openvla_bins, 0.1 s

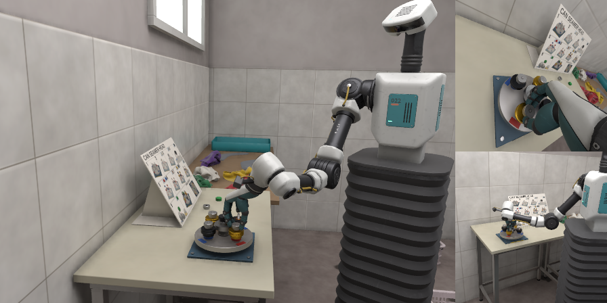R 27 224 1065, -1 98 19, -70 -14 70, 24, tips 14 28 125, 24 66 125, 6 67 125, -10 42 56, -22 42 51. Base. Camera 1379, 2 -98 -20

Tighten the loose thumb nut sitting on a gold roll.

128 127 128 129 84 119 79 128 126 128 128 130 128 128 130 128 128 128 128 128 128 128 128 128 128
